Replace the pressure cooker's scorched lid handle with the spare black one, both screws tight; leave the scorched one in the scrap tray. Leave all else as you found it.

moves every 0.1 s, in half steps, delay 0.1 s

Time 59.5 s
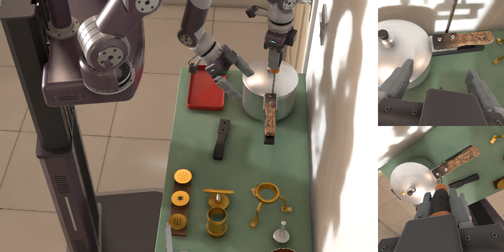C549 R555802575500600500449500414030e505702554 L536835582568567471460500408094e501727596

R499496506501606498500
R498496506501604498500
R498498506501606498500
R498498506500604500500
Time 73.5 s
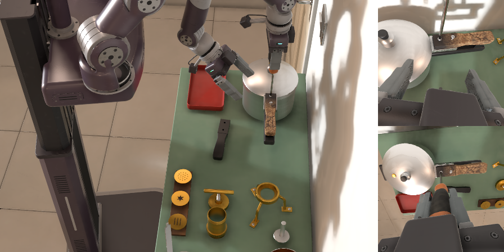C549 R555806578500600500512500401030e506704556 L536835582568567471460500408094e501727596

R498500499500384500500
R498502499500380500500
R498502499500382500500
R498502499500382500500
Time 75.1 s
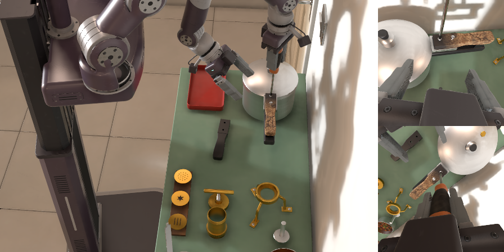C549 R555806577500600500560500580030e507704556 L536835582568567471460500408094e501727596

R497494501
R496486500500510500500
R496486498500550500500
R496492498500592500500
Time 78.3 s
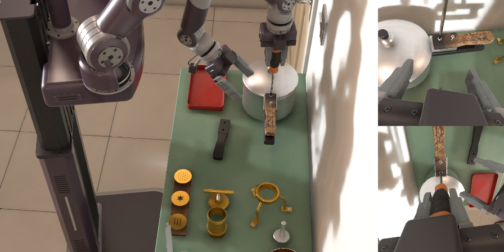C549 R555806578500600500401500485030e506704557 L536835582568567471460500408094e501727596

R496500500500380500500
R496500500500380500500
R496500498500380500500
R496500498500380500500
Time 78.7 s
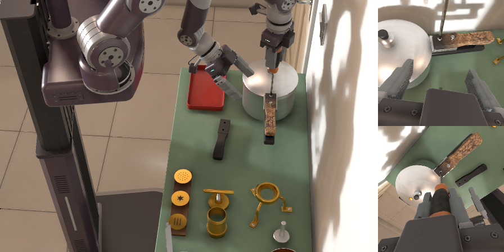C549 R555806578500600500449500414030e506704557 L536835582568567471460500408094e501727596

R496502498500382500500
R496502498500380500500
R497502497500382500500
R499502497500382500500
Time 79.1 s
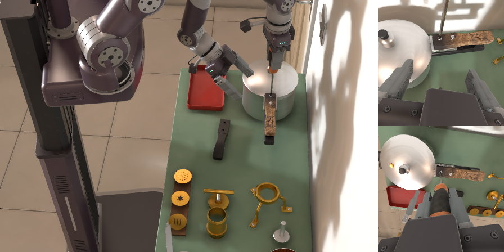C549 R554806578500600500532500405030e506704556 L536835581568567471460500408094e501727596

R499502497500380500500
R498502499500380500500
R498502499500382500500
R498502499500382500500
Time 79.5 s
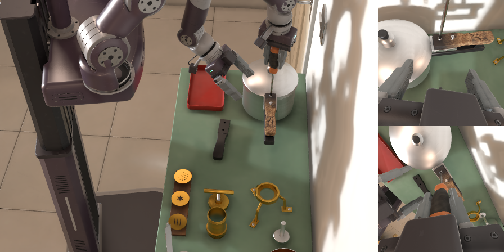C549 R555806577500600500593500464030e506704556 L536835582568567471460500408094e501727596

R498502499500382500500
R500502500500382500500
R500502500500380500500
R500502500500388500500
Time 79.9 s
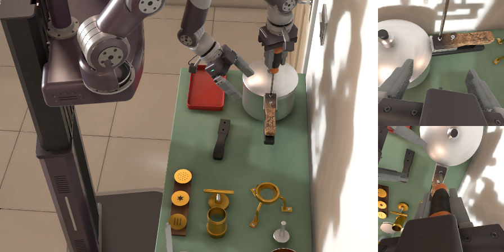C549 R555806577500600500588500548030e506704556 L536835582568567471460500408094e501727596

R498502499501430498500
R498502499501472498500
hold
hold
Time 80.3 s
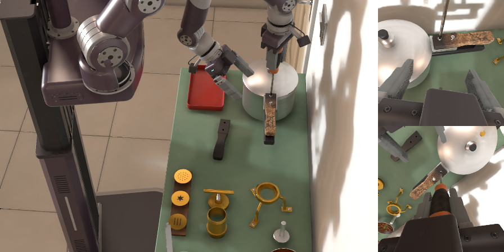C549 R555806577500600500560500580030e506704556 L536835582568567471460500408094e501727596

R497494501
R497486501500508500500
R497486501500548500500
R496492498500592500500
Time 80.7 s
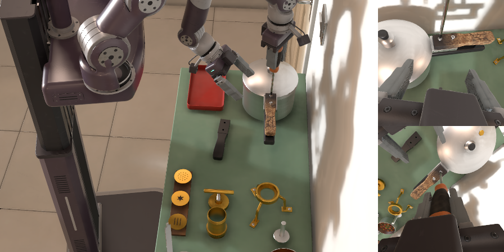C549 R555805577500600500565500576030e506703556 L536835582568567471460500408094e501727596

R494496499500614500500
R496496500500618500500
R496498500500618500500
R497498501500620500500
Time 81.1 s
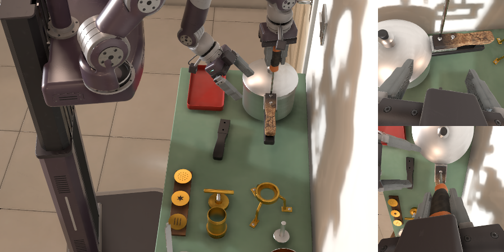C549 R555804577500600500600500504030e506703556 L536835582568567471460500408094e501727596

R497498503500618500500
R497498503500618500500
R495498502500618500500
R497498503500620500500
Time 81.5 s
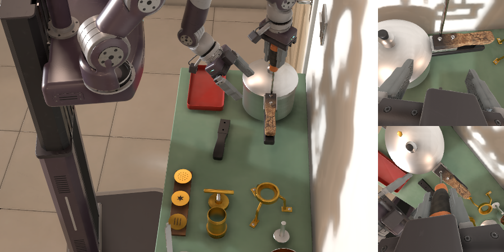C549 R555804577500600500568500426030e505703556 L536835582568567471460500408094e501727596

R497498501500620500500
R499498502500620500500
R499498502500618500500
R499498502501618498500
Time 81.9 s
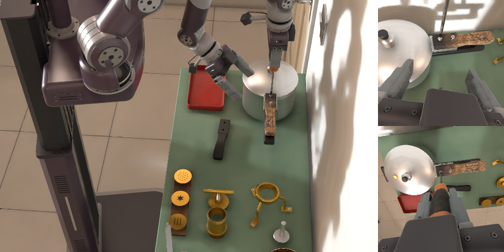C549 R555804578500600500487500401030e505703556 L536835582568567471460500408094e501727596

R499496502501618498500
R499496502500618500500
R500498500500618500500
R500498500500618500500
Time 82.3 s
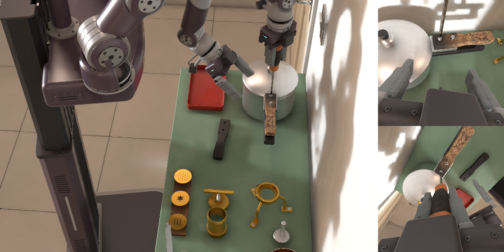C549 R555804578500600500416500446030e506703556 L536835582568567471460500408094e501727596

R498498499501618498500
R499498497501618498500
R499498497500616500500
R498498499500608500500
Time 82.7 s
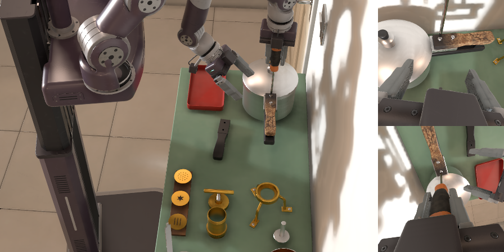C549 R556804578500600500405500530030e506703556 L536835582568567471460500408094e501727596

R498506499498570499500
R498512499498520499500
R497508501500456500500
R497502501500408500500
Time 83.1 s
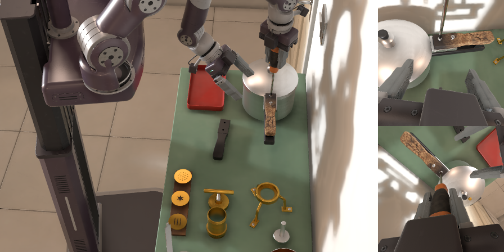C549 R556806578500600500421500561030e506704556 L536835582568567471460500408094e501727596

R497500501500386500500
R496500500500380500500
R496500500500382500500
R496500500500382500500
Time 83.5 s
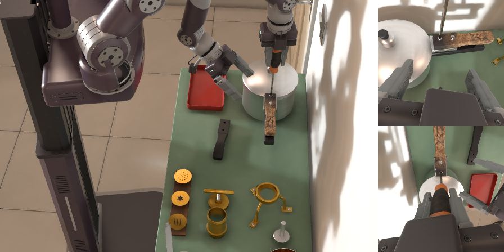C549 R555806578500600500401500484030e506704556 L536835582568567471460500408094e501727596

R496500500500382500500
R496500500500382500500
R496500498500382500500
R496500498500382500500
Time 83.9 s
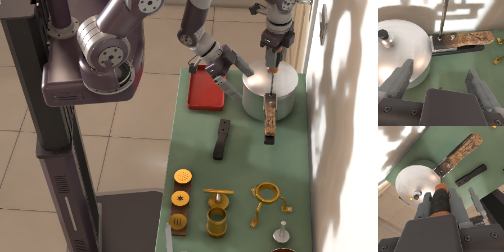C549 R555806578500600500449500414030e506704557 L536835582568567471460500408094e501727596

R496500498500382500500
R496502498500382500500
R498502499500382500500
R498502499500384500500
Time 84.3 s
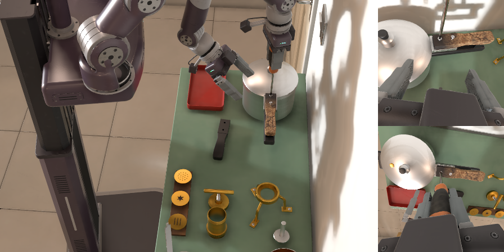C549 R555806578500600500532500405030e506704556 L536835582568567471460500408094e501727596

R499502497500380500500
R499502497500380500500
R498502499500382500500
R498502499500384500500
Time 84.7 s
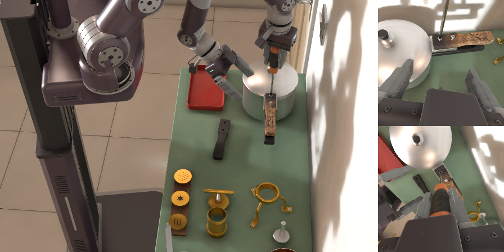C549 R555806577500600500593500464030e506704556 L536835582568567471460500408094e501727596

R498502499500382500500
R498502499500380500500
R500502500500382500500
R500502500500390500500
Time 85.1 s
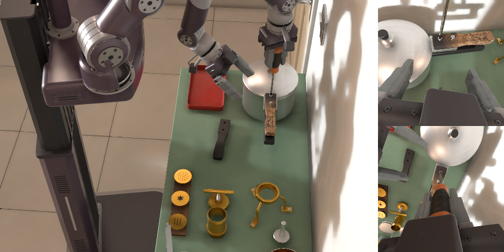C549 R555806577500600500588500548030e506704556 L536835582568567471460500408094e501727596

R498502499501430498500
R498502499501472498500
hold
hold
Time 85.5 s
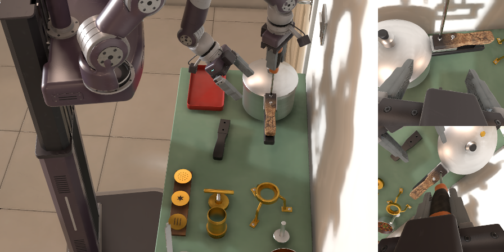C549 R555806577500600500560500580030e506704556 L536835582568567471460500408094e501727596

R497494501
R497486501500510500500
R497484501500550500500
R496492498500592500500
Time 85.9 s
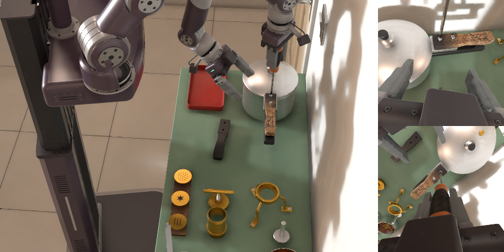C549 R555804577500600500565500576030e506703556 L536835582568567471460500408094e501727596

R494496499500614500500
R496498500500618500500
R496498500498618499500
R496498500500618500500
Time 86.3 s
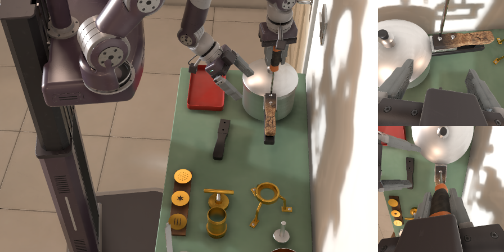C549 R555804577500600500600500504030e505703556 L536835582568567471460500408094e501727596

R497498503500620500500
R497498503500618500500
R497498503500618500500
R497498503500620500500
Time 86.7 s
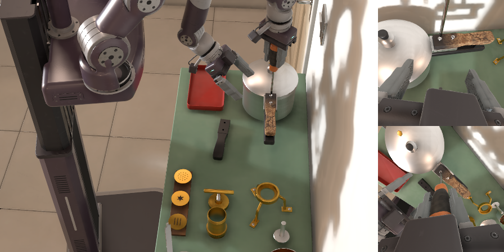C549 R555804577500600500568500427030e505703556 L536835582568567471460500408094e501727596

R497498501500620500500
R499498502501618498500
R499496502501618498500
R497498501500618500500
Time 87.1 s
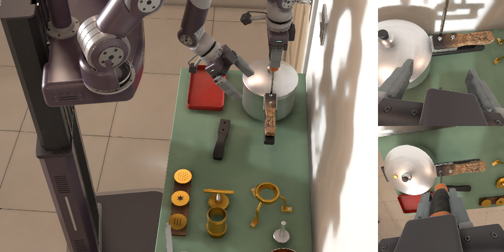C549 R555804578500600500488500401030e505703556 L536835582568567471460500408094e501727596

R499498502500620500500
R500498500500618500500
R500496500501616498500
R500498500501618498500
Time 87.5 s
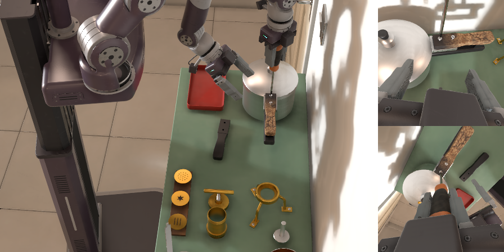C549 R555804578500600500416500446030e506703556 L536835582568567471460500408094e501727596

R498498499500618500500
R498498499500618500500
R498498499500618500500
R498498499498610499500
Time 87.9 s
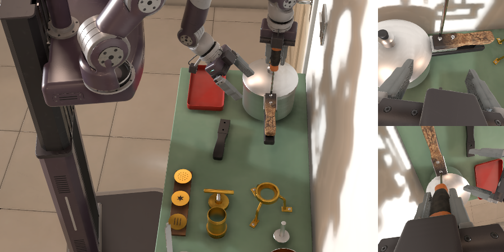C549 R555804578500600500404500529030e506703556 L536835582568567471460500408094e501727596

R498504499498572499500
R498512499501518498500
R497510501501456498500
R497502501500408500500
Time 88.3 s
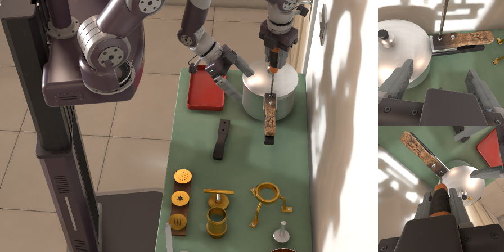C549 R556806578500600500421500562030e506704556 L536835582568567471460500408094e501727596

R497500501500384500500
R497500501500380500500
R496500500500382500500
R496500500500382500500
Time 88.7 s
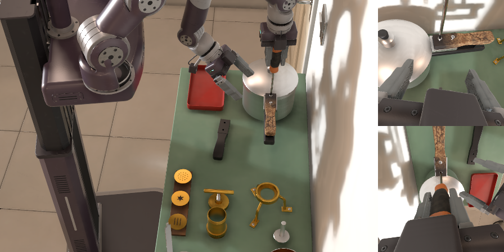C549 R555806578500600500401500484030e506704556 L536835582568567471460500408094e501727596

R496500500500380500500
R496500500500382500500
R496500498500380500500
R496500498500380500500
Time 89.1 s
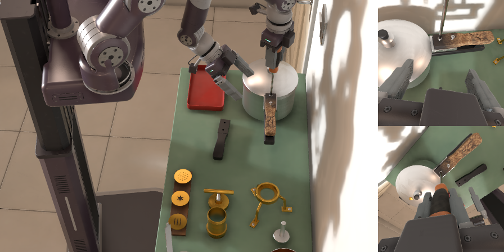C549 R555806578500600500449500414030e506704556 L536835582568567471460500408094e501727596

R496500498500382500500
R496500498500384500500
R496500498500380500500
R498500499500382500500
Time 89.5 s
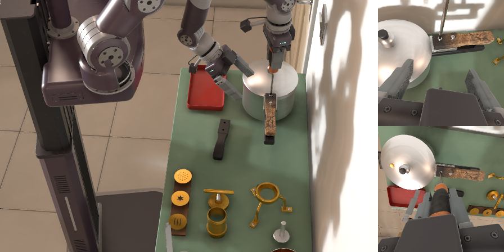C549 R555806578500600500532500405030e506704556 L536835582568567471460500408094e501727596

R498500499500382500500
R498502499500382500500
R498502499500382500500
R498502499500384500500
